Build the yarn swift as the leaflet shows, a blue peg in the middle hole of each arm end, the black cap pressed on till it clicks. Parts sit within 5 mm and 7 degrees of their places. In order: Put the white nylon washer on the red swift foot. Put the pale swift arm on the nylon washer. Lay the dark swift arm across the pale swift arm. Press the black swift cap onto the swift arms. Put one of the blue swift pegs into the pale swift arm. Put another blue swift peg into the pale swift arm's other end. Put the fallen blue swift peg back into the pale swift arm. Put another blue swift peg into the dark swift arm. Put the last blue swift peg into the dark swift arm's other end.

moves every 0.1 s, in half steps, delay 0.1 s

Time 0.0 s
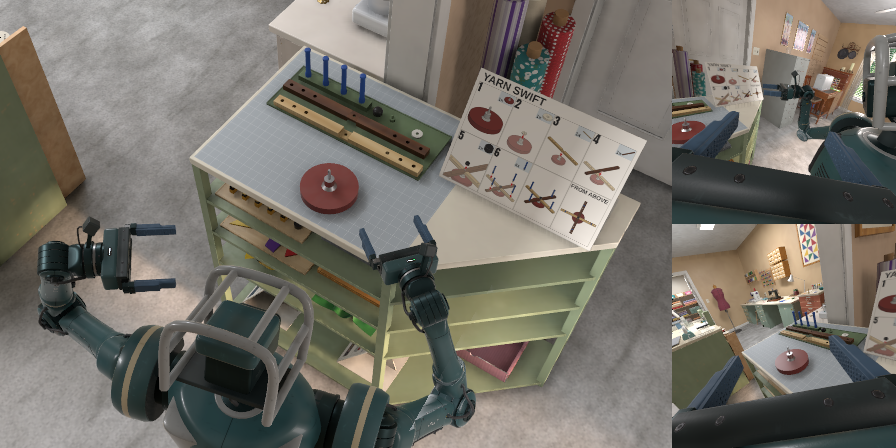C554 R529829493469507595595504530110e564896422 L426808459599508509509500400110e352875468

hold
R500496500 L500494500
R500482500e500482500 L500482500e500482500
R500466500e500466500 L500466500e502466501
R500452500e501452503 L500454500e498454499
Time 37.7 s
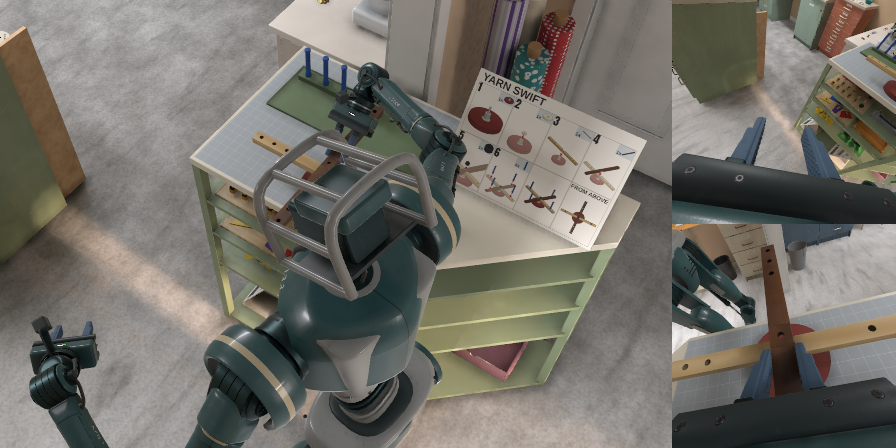C554 R502869570457564437417501557029e562828539 L374840439488556582599501514046e423843342

R500512500
R500514500
R500518500
R500520500
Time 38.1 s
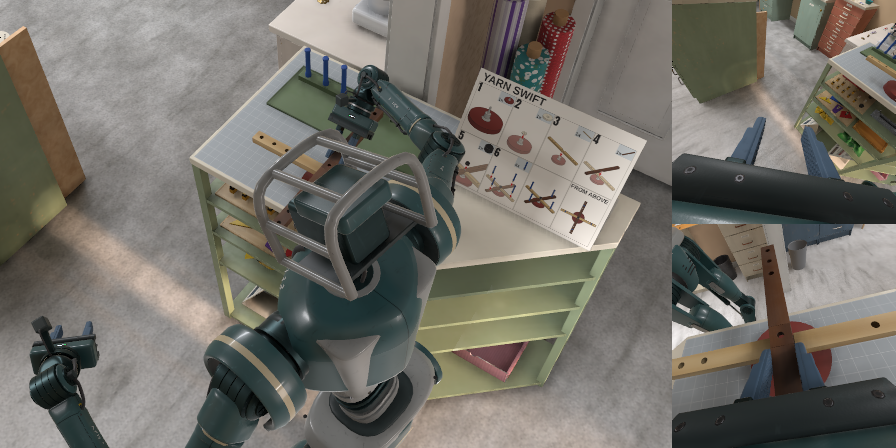C554 R502871570457564436417501556029e561829539 L374840439488556582599501514046e423843342

R500516500
R500510500
R500504500
hold
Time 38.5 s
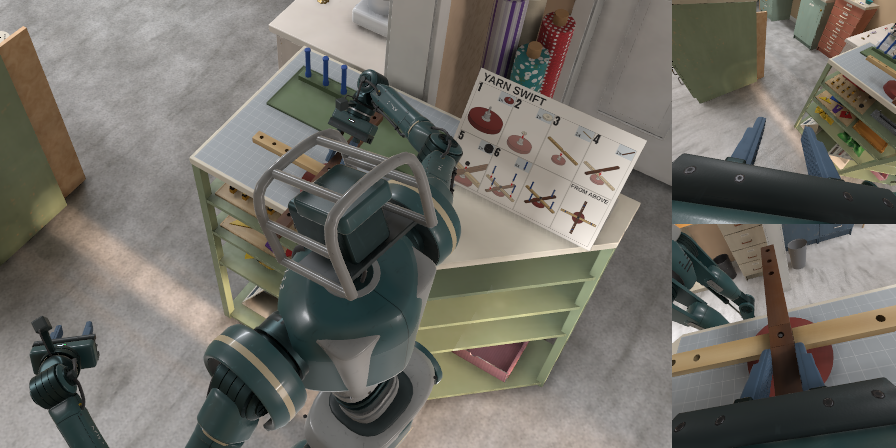C554 R502875570457564436417501556029e560830539 L374840439488556582599501514046e423843342

R500500500
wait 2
R501500498
R501502498
R500504500
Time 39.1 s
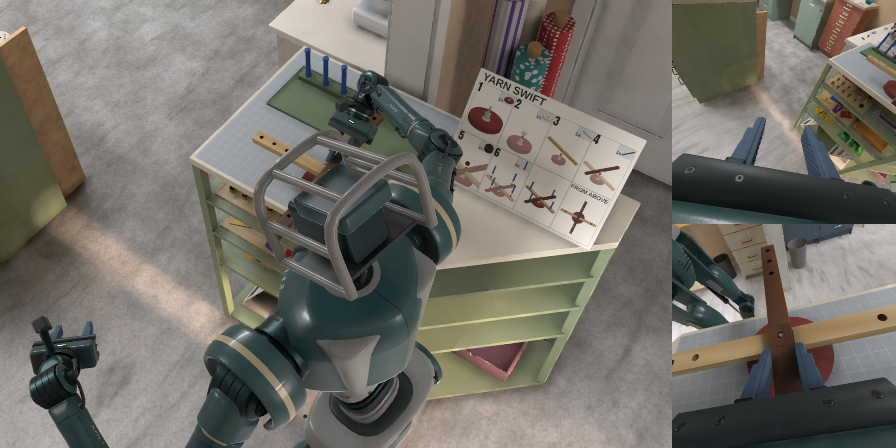C554 R502875570457564436417501556029e560830539 L374840439488556582599501514046e423843342

R500508500
R500512500
R500516500
R500516500
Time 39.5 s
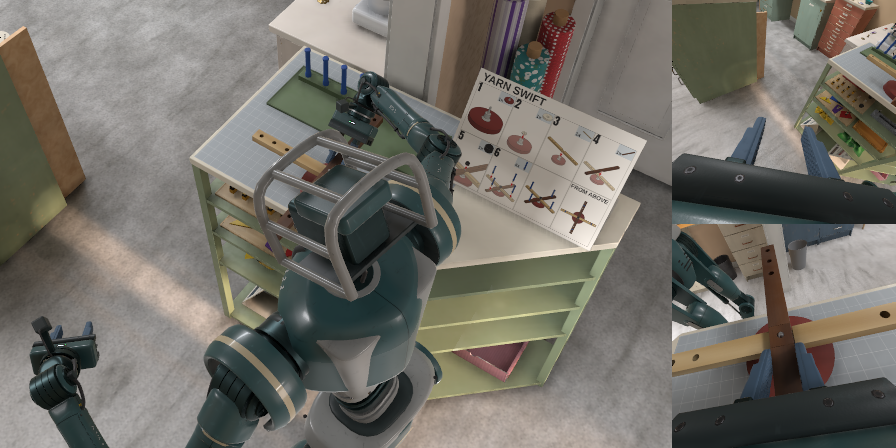C554 R502876570457563436417501556029e559830539 L374840439488556582599501514046e423843342

hold
R500516500
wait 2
R500514500
R500512500
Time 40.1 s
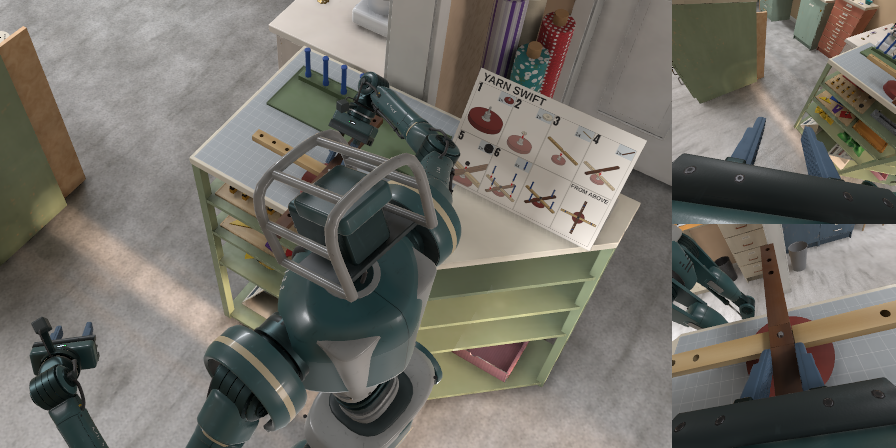C554 R502876570457563435417501556029e558830539 L374840439488556582599501514046e423843342

R500510500
R500506500
R500502500
R500498500
R500490500
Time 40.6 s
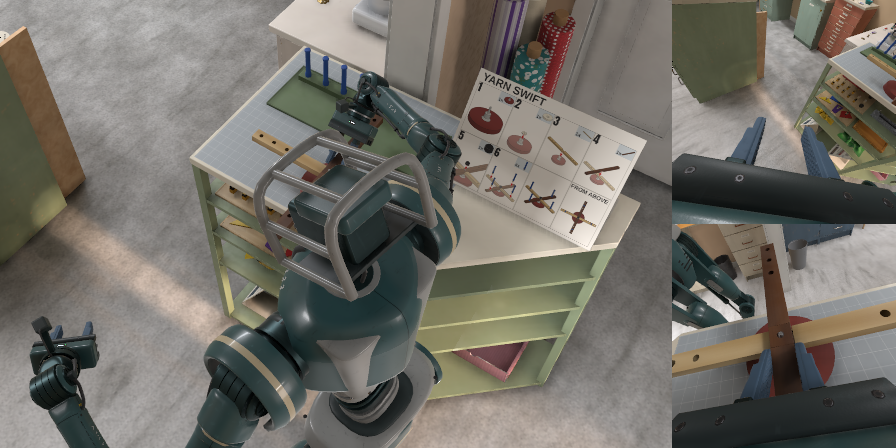C554 R502876570457564436417501556029e559830539 L374840439488556582599501514046e423843342

R500484500
R500492500
R500504500
hold
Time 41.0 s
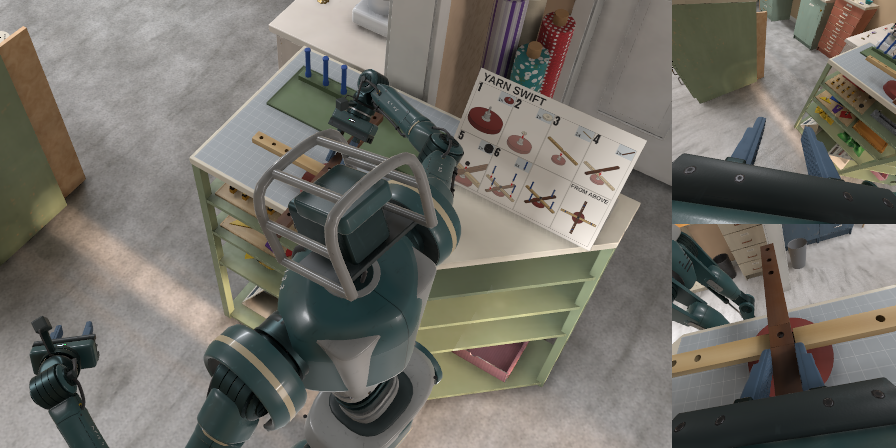C554 R502874570457564437417501556029e560829539 L374840439488556582599501514046e423843342

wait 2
R500500500
R497502501
R497506501
R500508500
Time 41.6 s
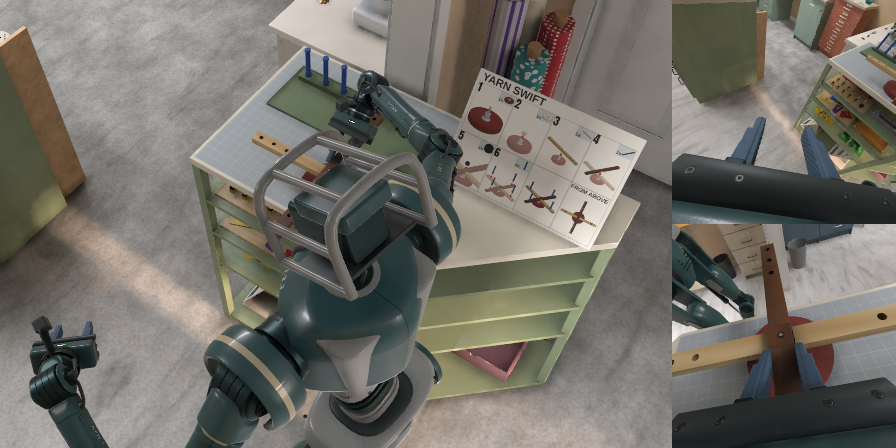C554 R502876570457564436417501556029e560830539 L374840439488556582599501514046e423843342

R500512500
R500514500
hold
R500502500
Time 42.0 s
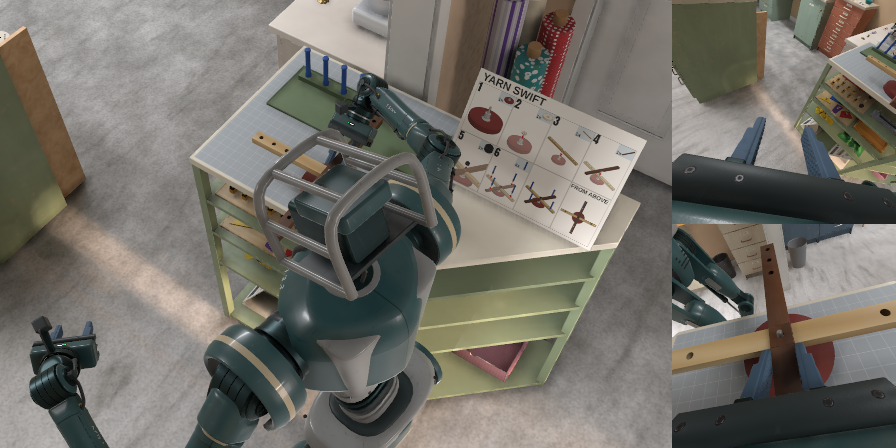C554 R502878570457564436417501556029e559831539 L374840439488556582599501514046e423843342

hold
hold
R500500500500500500515
hold
hold
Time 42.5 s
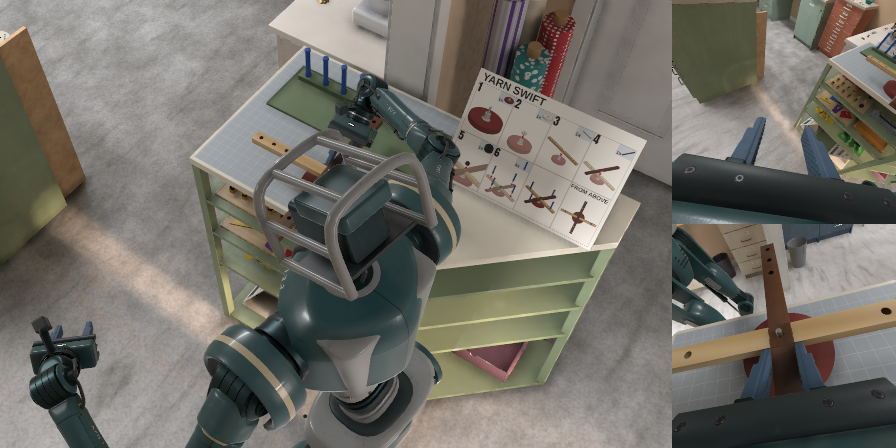C554 R502878570457564436417501556032e558831539 L374840439488556582599501514046e423843342

hold
R500486500
R500462500
R505448512500510500500
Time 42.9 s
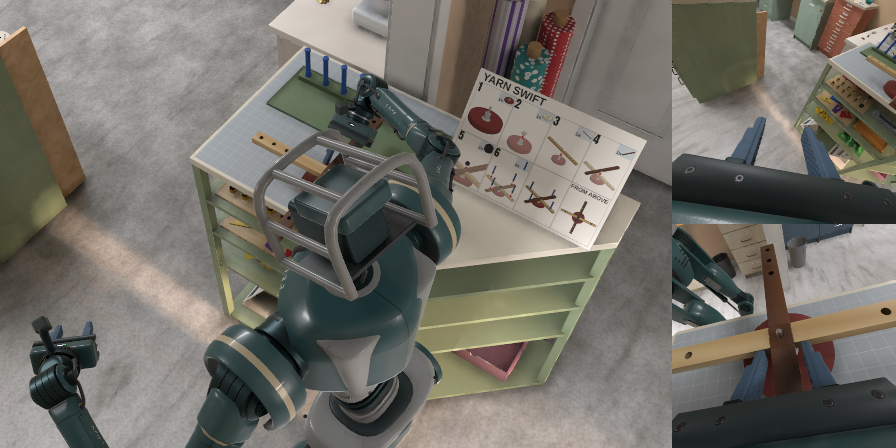C554 R502877570457564436417501556044e559830539 L374840439488556582599501514046e423843342

R512450528500524500500
R517466539499534502497
R517486547499536502500
R518500549500538500500
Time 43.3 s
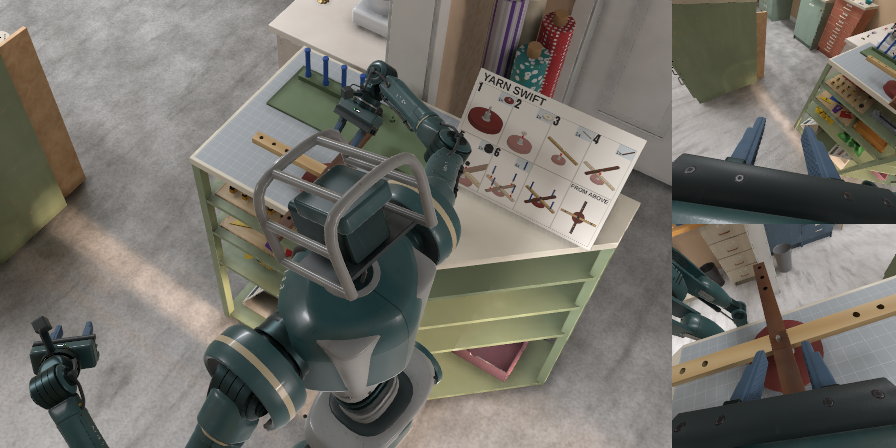C554 R504868575448564443427501568043e565827539 L374840439488556582599501514046e423843342

R518504549500538500500
R521506549500540500500
R521506549500540500500
R522504550501538498500
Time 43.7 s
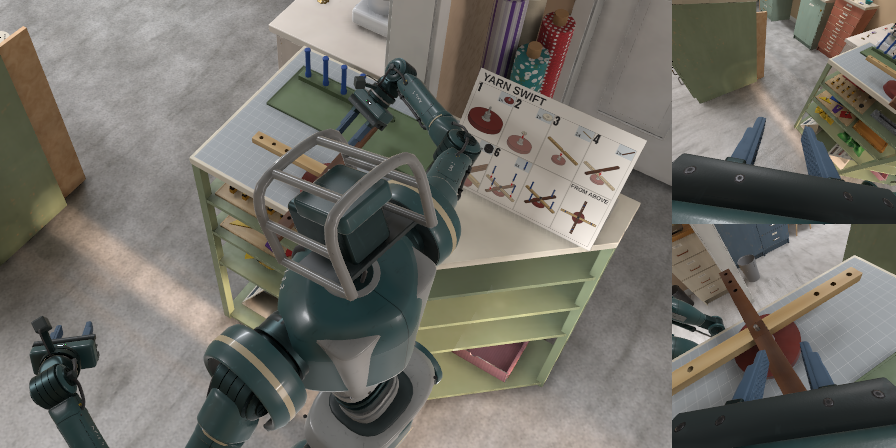C554 R507868586434564460449501586041e570825538 L374840439488556582599501514046e423843342

R520504550500538500500
R521506549502538501500
R522506550502540501500
R524504551500540500500
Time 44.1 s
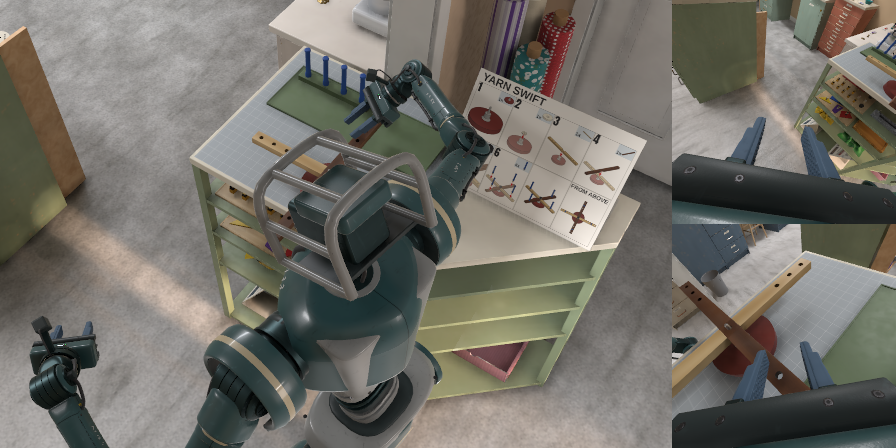C554 R512869596426564480475501597041e575824536 L374840439488556582599501514046e423843342

R524504551500538500500
R524504551500538500500
R522506550500540500500
R524504551501540498500
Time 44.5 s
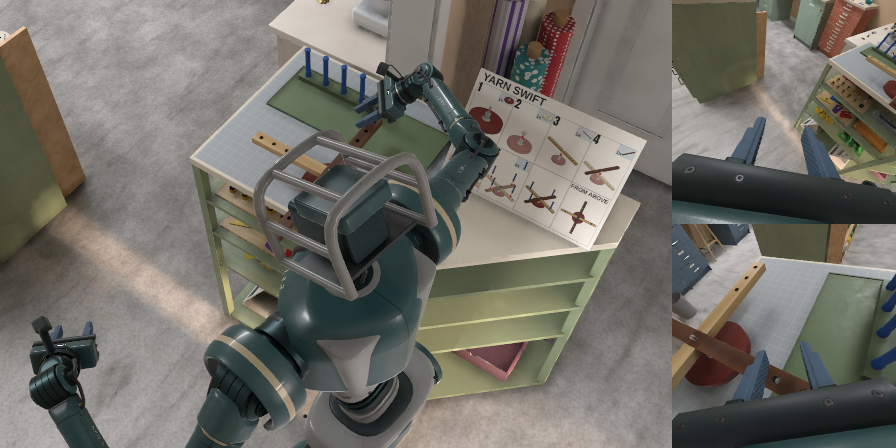C554 R517870607423564502503501600041e578823534 L374840439488556582599501514046e423843342

R524504551501538498500
R526504552500538500500
R527506550500538500500
R528506548500540500500e505504496
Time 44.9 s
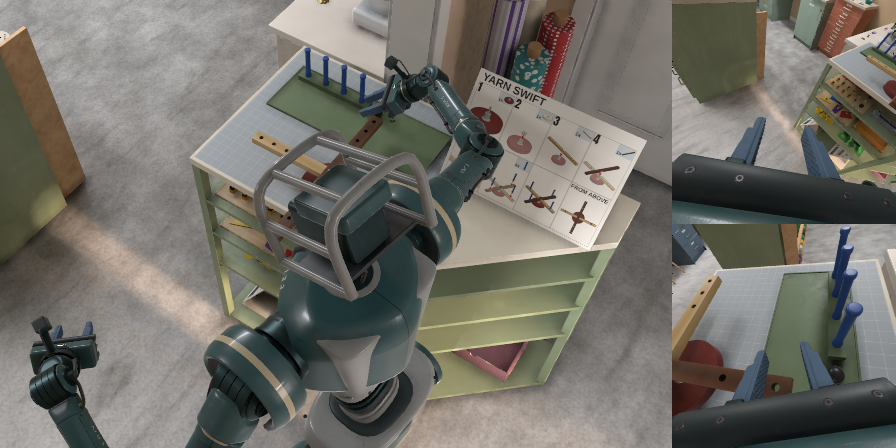C554 R522871618427564524531500595041e581823533 L374840439488556582599501514046e423843342

R528506548500540500500
R526518547500538500500
R525536544500534500500
R519550532500526500500
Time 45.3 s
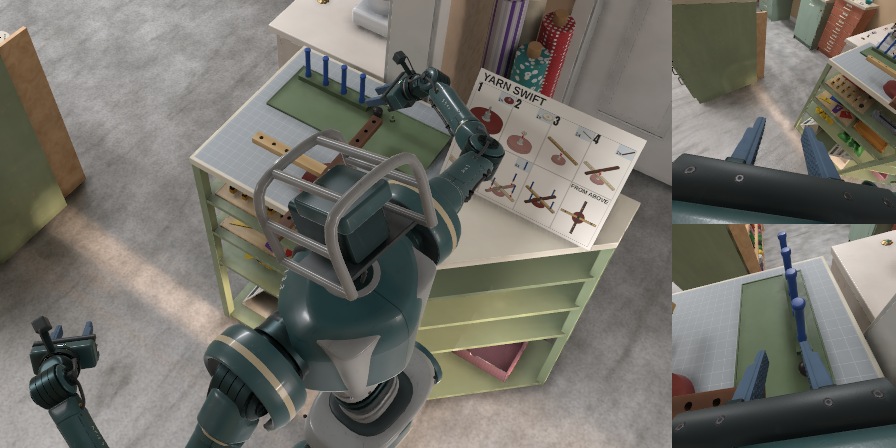C554 R528873628437564543557500582041e581823533 L374840439488556582599501514046e423843342

R509550517
R502536504501504498500
R500518500
hold
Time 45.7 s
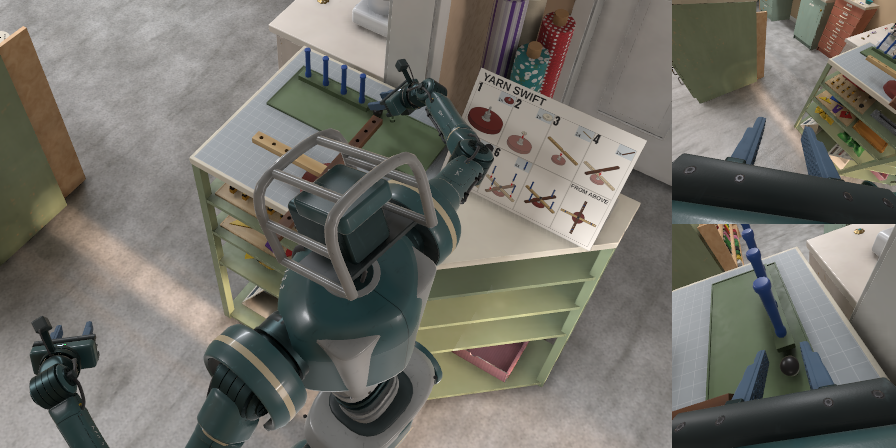C554 R531883632443564551566500575041e576828533 L374840439488556582599501514046e423843342

hold
hold
R503510499
R503520499
R502526501
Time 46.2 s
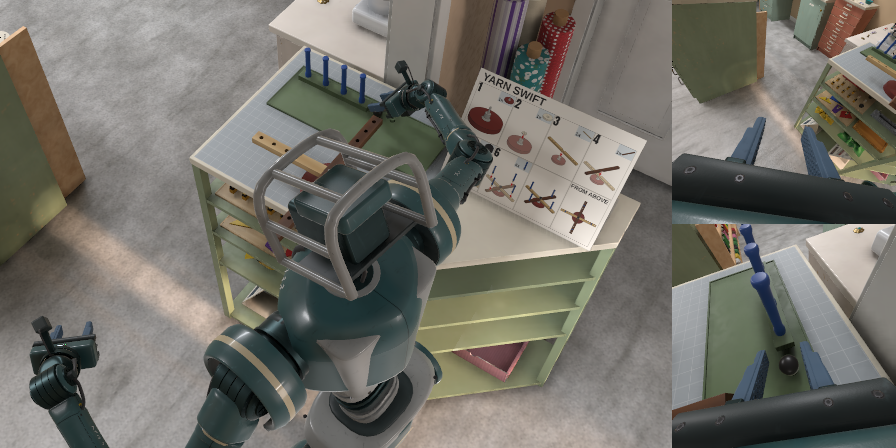C554 R531884632443565551566500575041e575829533 L374840439488556582599501514046e423843342

R500526500
R500522500
R500516500
hold
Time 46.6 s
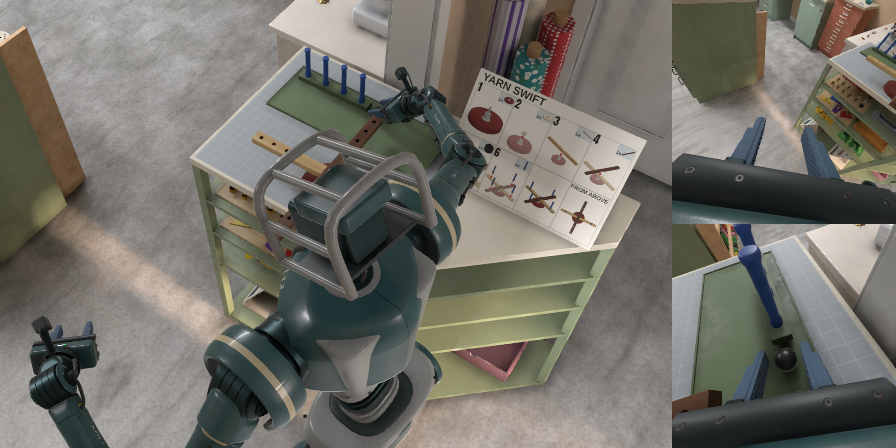C554 R531889632443565551566500575041e572831533 L374840439488556582599501514046e423843342

hold
hold
R502500501500500500460
hold
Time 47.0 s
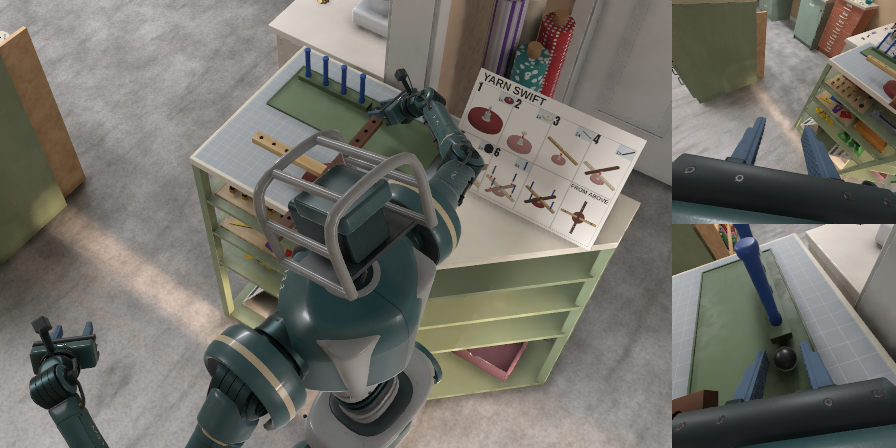C554 R531890632443565551566500575041e571832533 L374840439488556582599501514046e423843342

R500500500
hold
hold
hold
R500488500
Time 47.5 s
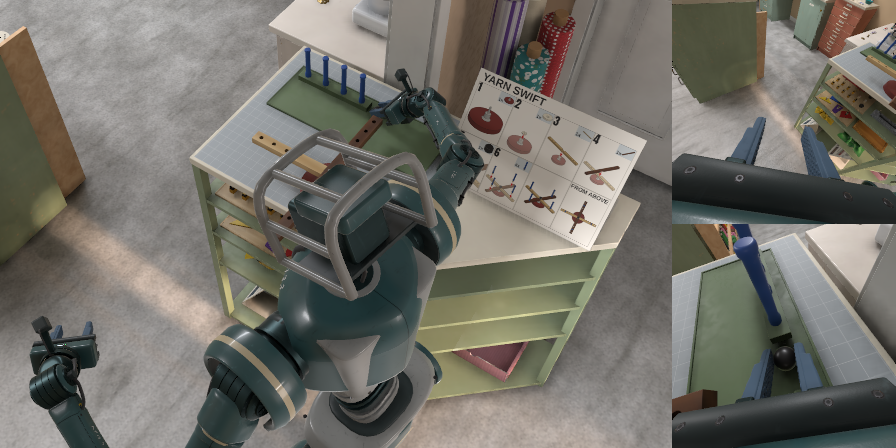C554 R531890632443565551566500575027e571832533 L374840439488556582599501514046e423843342

R500466500
R498440496
R495418488
R486412471500496500500
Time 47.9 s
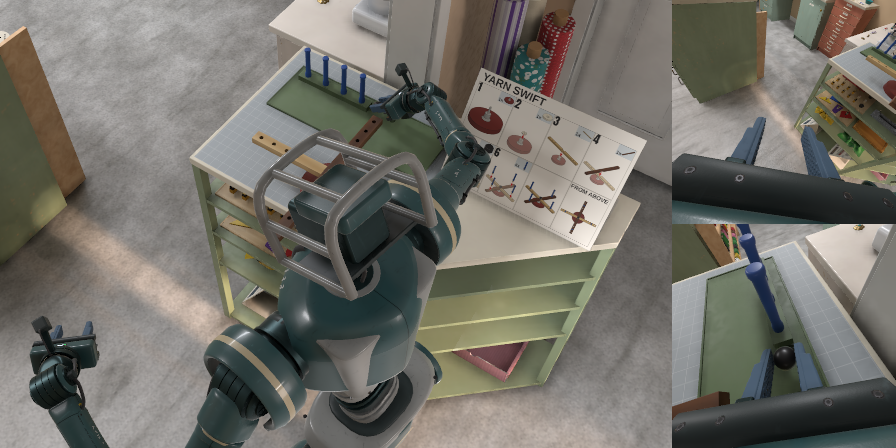C554 R531884632443565551566500575027e576828533 L374840439488556582599501514046e423843342

R473420447500492500500
R463444435499492502500
R462470437499492502500
R466488443499492502500e526458487
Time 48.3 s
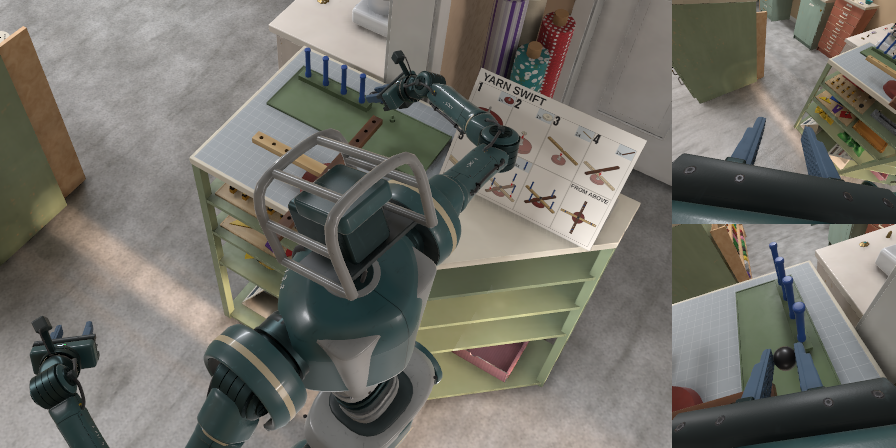C554 R527867623442565549564500577027e589811530 L374840439488556582599501514046e423843342

R467494442500492500500e522494482
R463492428500490500500
R459486414500490500500
R457486406500488500500
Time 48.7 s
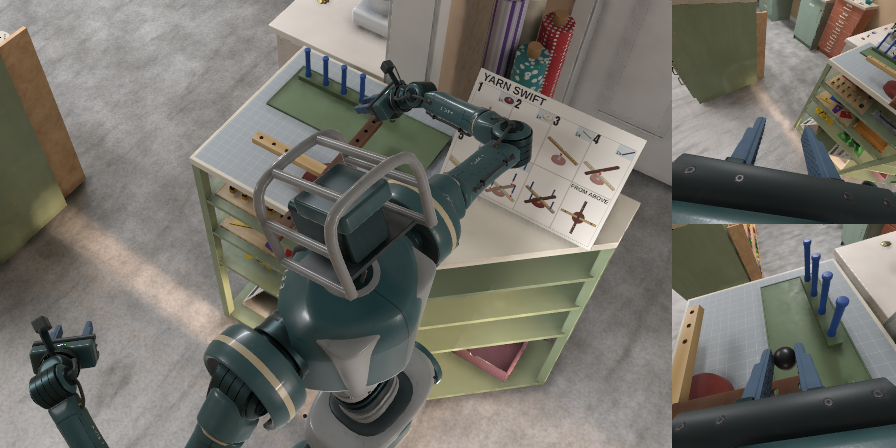C554 R519865610438564545559500581027e595807527 L374840439488556582599501514046e423842342

R453484404500488500500e527530460
R452484406500490500500e520532465
R452486406500490500500e516520472
R451486405500488500500e508514482
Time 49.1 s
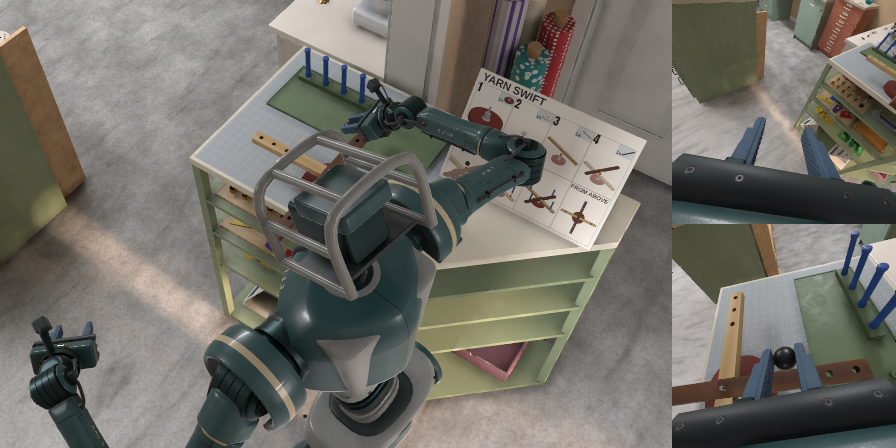C554 R509862590435564541553500585027e600812519 L374840439488556582599501514046e423843342

R451492408500488500500e509512484
R460512422500490500500
R469534438500492500500
R482542467
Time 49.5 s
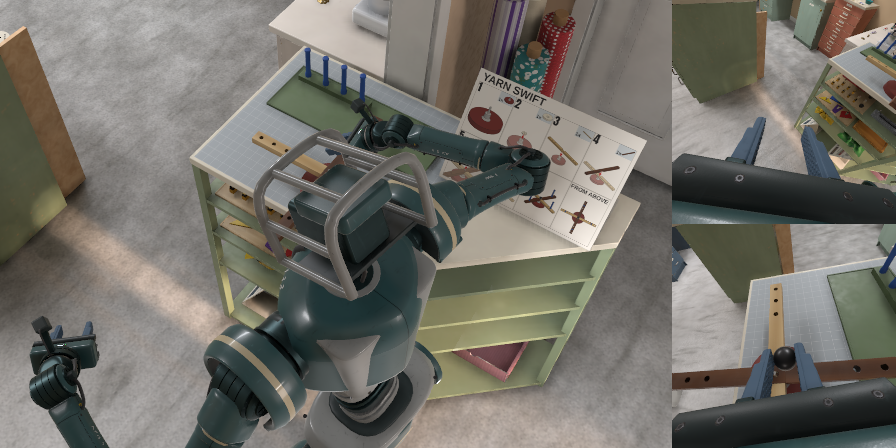C554 R499861571432564536546499589027e602815515 L374840439488556582599501514046e423843342

R493538489
R501524498
hold
hold
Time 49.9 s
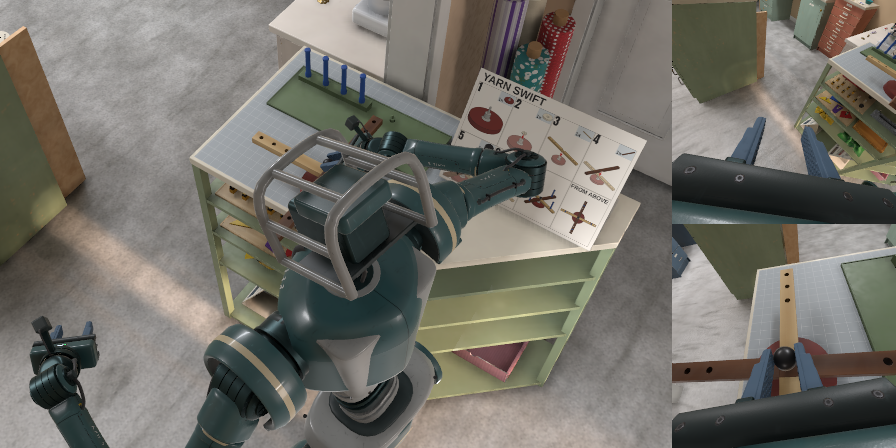C554 R497868566431564535545499589027e601817516 L374840439488556582599501514046e423843342

R500500500
hold
R502502501
R502504501
R502506501
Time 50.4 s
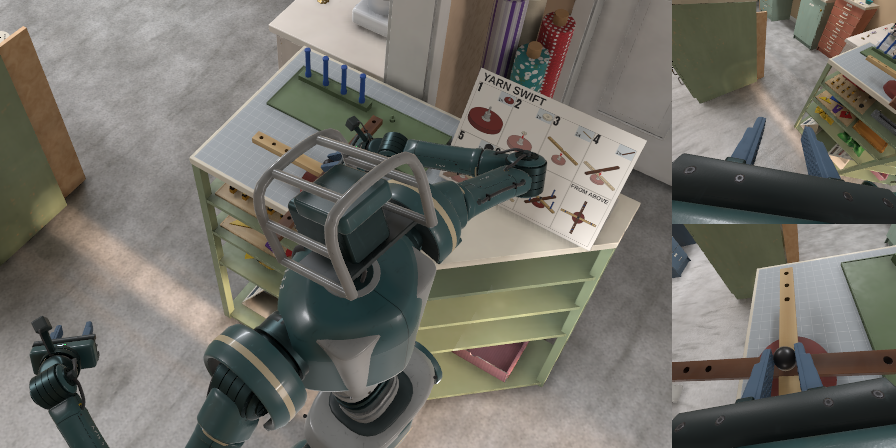C554 R497868566431564535545499590027e601817516 L374840439488556582599501514046e423843342

R502508501
R500514500
R500516500
R500516500e496496507
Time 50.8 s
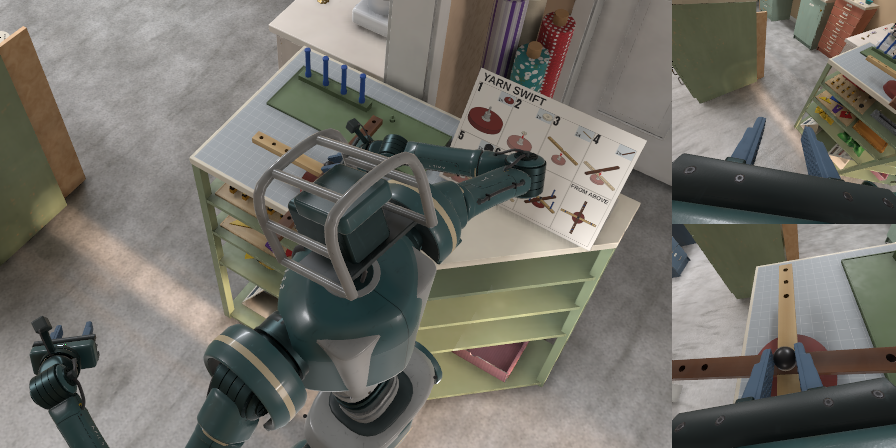C554 R497870566431564535545499590027e601818516 L374840439488556582599501514046e423843342

R500512500e496494507
R500508500e498498503
Re500502500
hold
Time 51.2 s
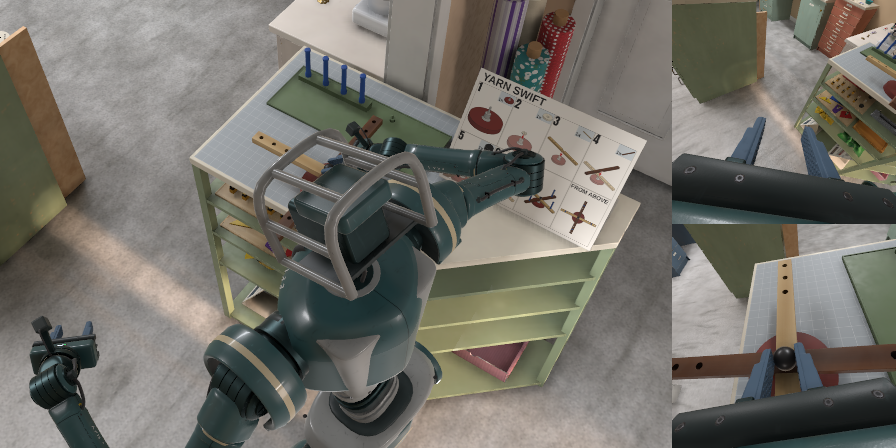C554 R497873566431564535545499589027e601817516 L374840439488556582599501514046e423843342

hold
R501508498
R503514499
R505520499498500499500
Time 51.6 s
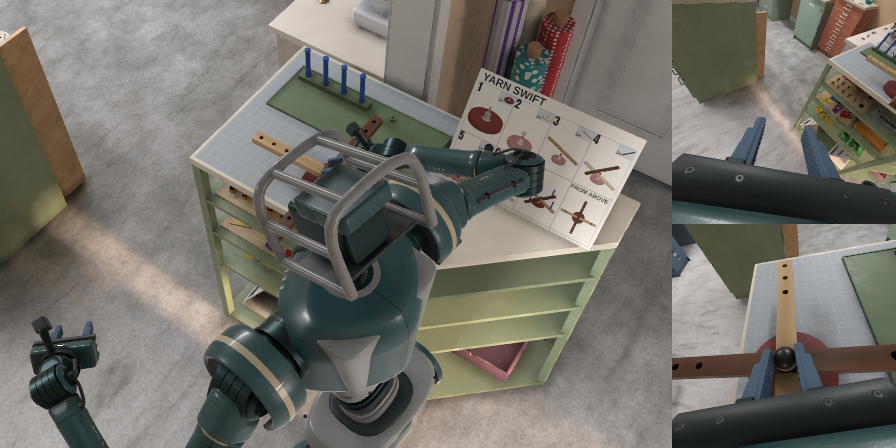C554 R497873566431563535545499590027e601817516 L374840439488556582599501514046e423843342

R505526499
R506532497
R508536498
R508538498
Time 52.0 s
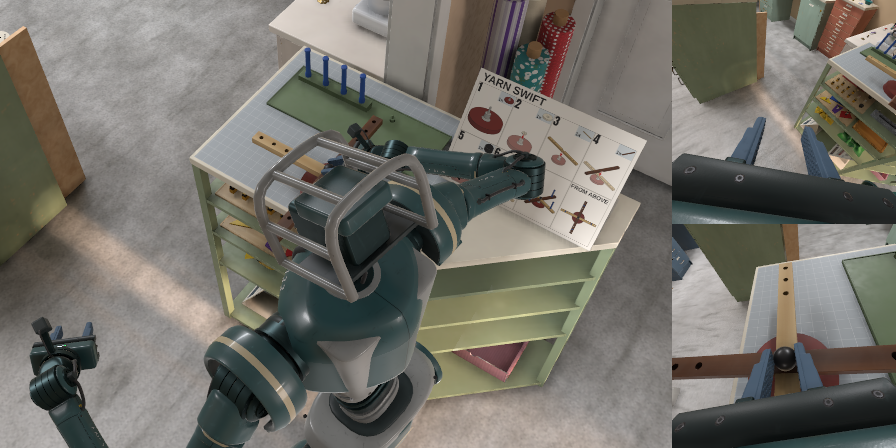C554 R497873566430561536544499590027e601818516 L374840439488556582599501514046e423843342

R508534498
hold
hold
R505522499
R503510499
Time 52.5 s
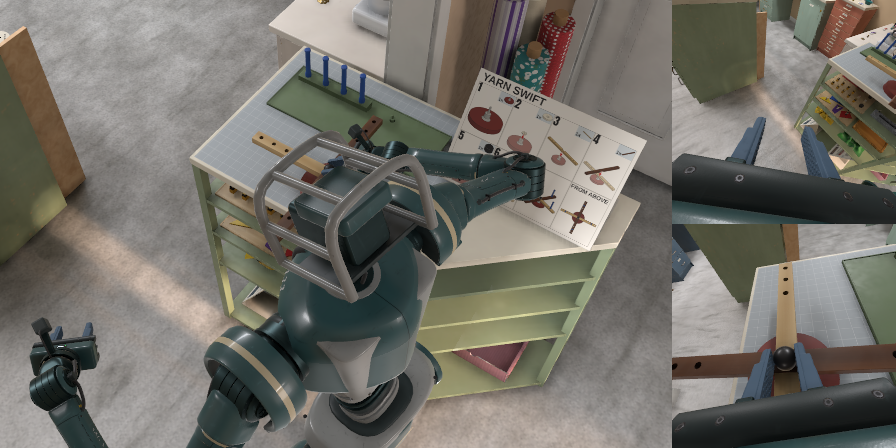C554 R497873566429561536544499590027e601819515 L374840439488556582599501514046e423843342

R500502500
R500496500
hold
hold
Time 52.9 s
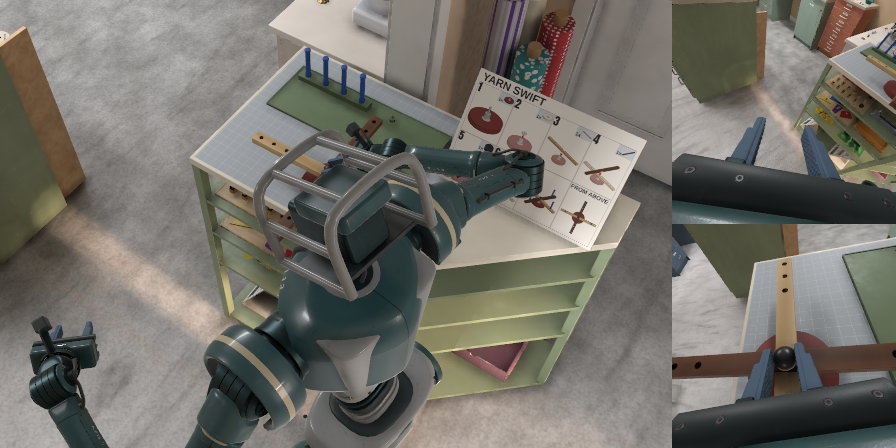C554 R497874566432564534545500589027e601818516 L374840439488556582599501514046e423843342

R500498500
R500500500500500500515
hold
hold
hold
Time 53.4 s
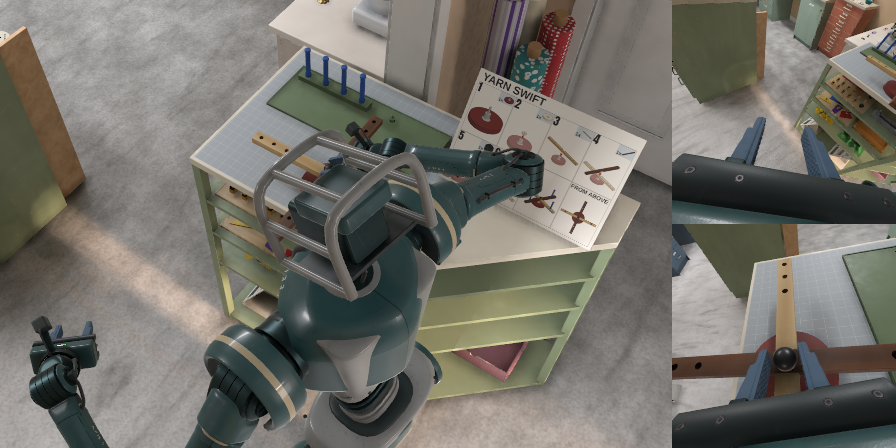C554 R497873566432564534545500590036e600818516 L374840439488556582599501514046e423843342

R500498500
R500478500
R500452500e508482498
R499426497e511484493
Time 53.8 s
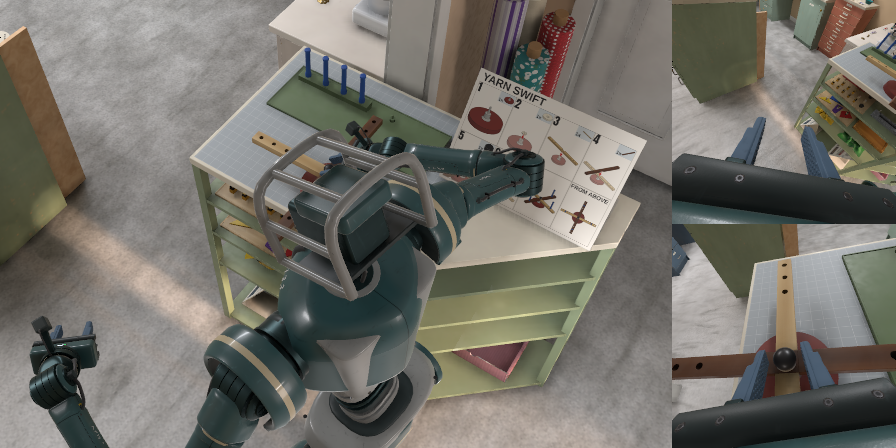C554 R497873566432564534545500589042e601817516 L374840439488556582599501514046e423843342

R500408500e509506484
R500402500
R500406500
R498428499
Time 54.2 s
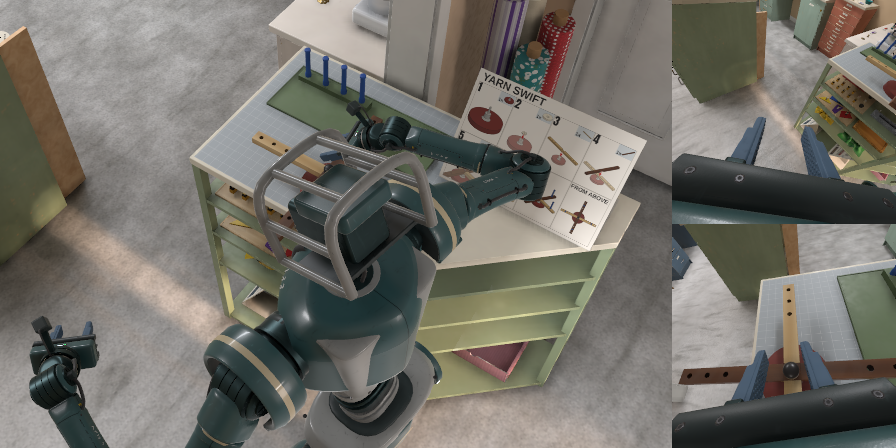C554 R497853566432564534545500589042e602817514 L374840439488556582599501514046e423843342

R498452499
R500476500
hold
hold
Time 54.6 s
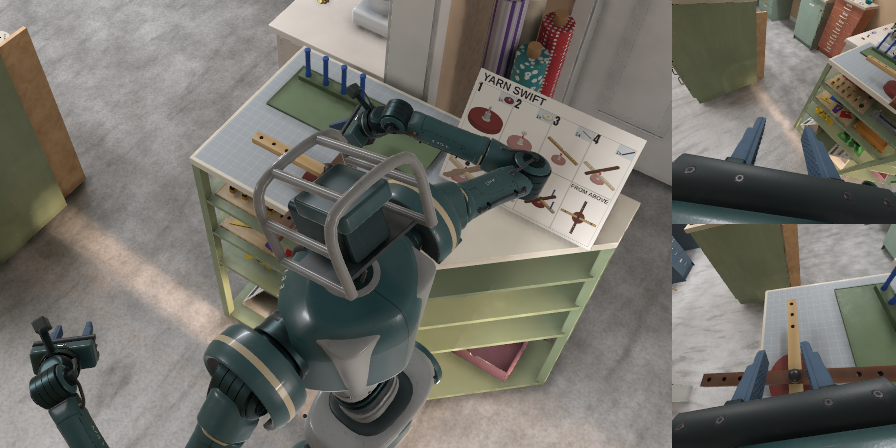C554 R497842566432565534545500589042e602817515 L374840439488556582599501514046e423843342

hold
B500501499
B501502494
B503505488
B505508481
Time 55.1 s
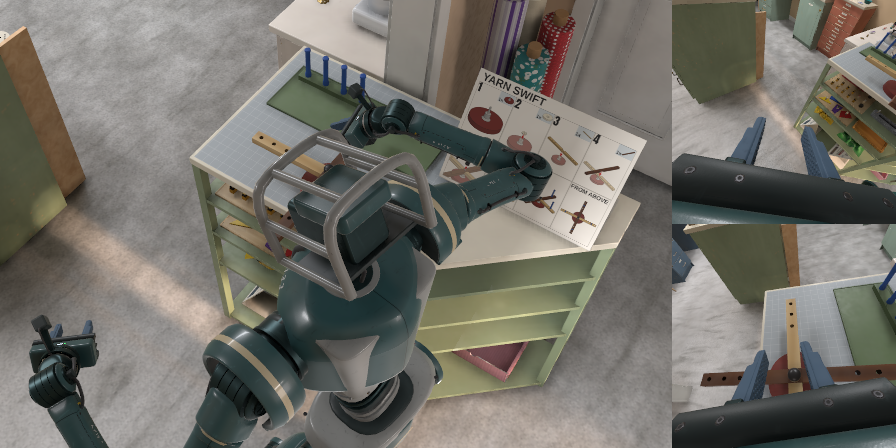C554 R498842566432564535546500589042e602817514 L374840440489556582599501513046e422843342

B507511476
B509513469
B510515463
B511518457
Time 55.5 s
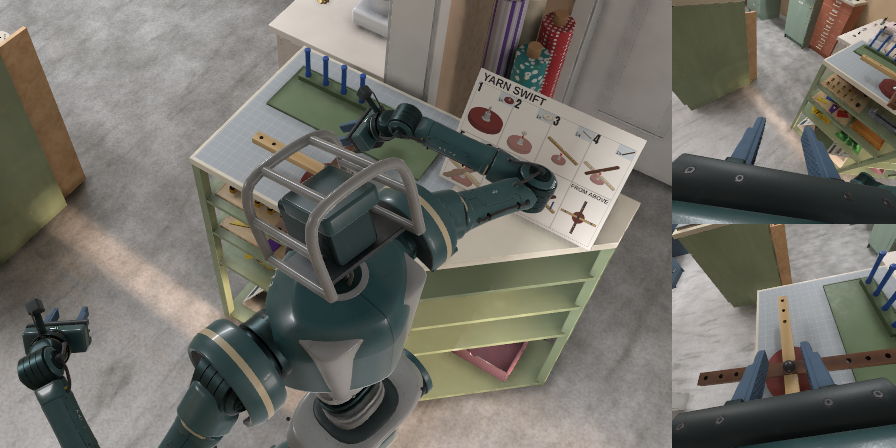C554 R504842565435564540553500585042e603817506 L370840450495556583600501505046e412843347

B513520452
B515522447
B516524442
B517526437
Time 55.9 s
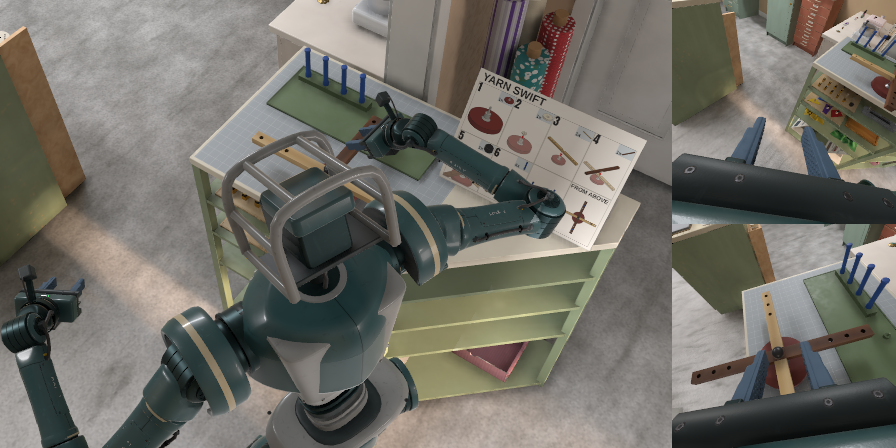C554 R515842563442564550564500576042e605817490 L365840468508556583600501491046e393843360

B519528433
B520529429
R499500502 B521531425
B522532422
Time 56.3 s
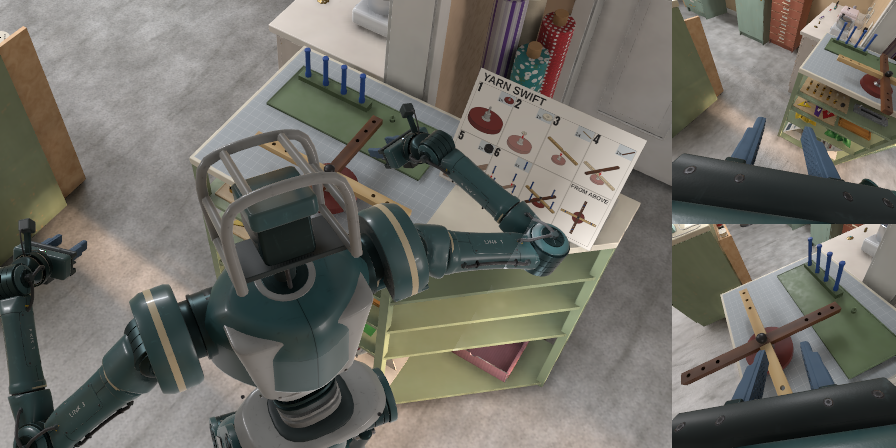C554 R530842556453564560579500562042e603817468 L364840494524556579596501471046e369842381

B523533420
B524533418
B524534416
B525535414
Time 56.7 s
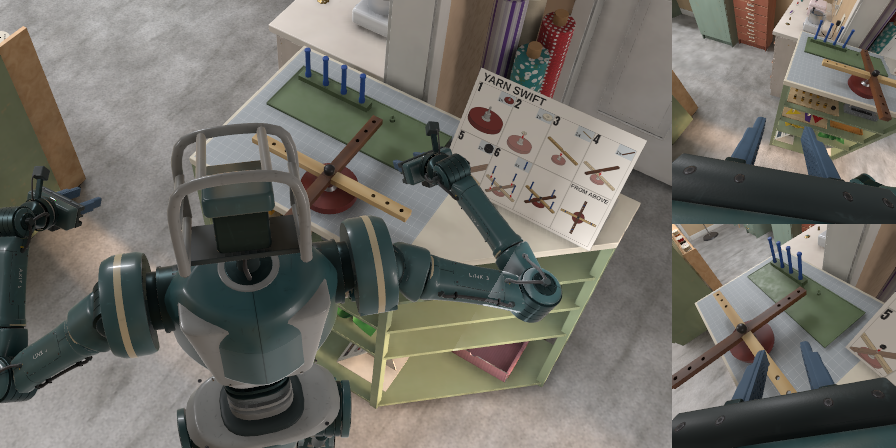C554 R544842545469564570591500541042e594817442 L368840524542556571586500449046e347842413

B525536413
B525535413
B525535413
B525535413
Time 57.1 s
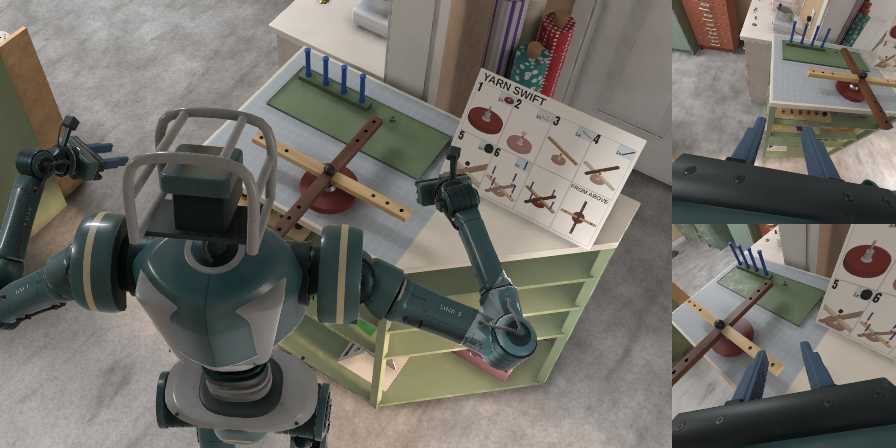C554 R556842529488564576599500516042e579817417 L381840554559556558570500428046e332842452

B524535415
B524534416
B523533418
B523533420
